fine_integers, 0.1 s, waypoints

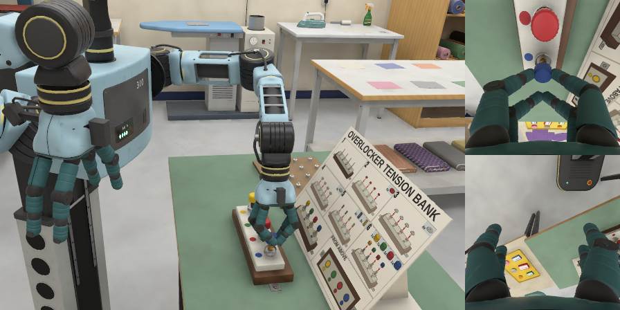R 260 -398 348, 0 0 -100, 0 100 0, 112, tips 19 -66 131, 19 66 131, -19 66 131, -19 -66 131. L 480 -56 102, 11 -22 -97, 88 47 0, 18, tips 19 18 130, 19 -17 131, -19 -5 127, -19 6 127. Base. Camera 578 -807 660, -23 87 -44, 96 28 5
26006,-39771,34811,16,-31397,-40,11170,1858,-6584,13116,1857,6570,13121,-1857,6570,13121,-1857,-6569,13122,48033,-5552,10160,15056,25041,-1956,1834,1919,1760,13007,1857,-1695,13067,-1857,-545,12686,-1857,633,12682,0,0,0

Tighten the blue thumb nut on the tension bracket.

25948,-39725,34830,14,-31408,-17,11170,1858,-6583,13117,1857,6567,13123,-1857,6567,13123,-1857,-6567,13123,46256,-5407,10194,27192,12885,-3525,382,1904,582,12597,1857,218,12306,-1857,271,12299,-1857,-168,12299,-16,5,0
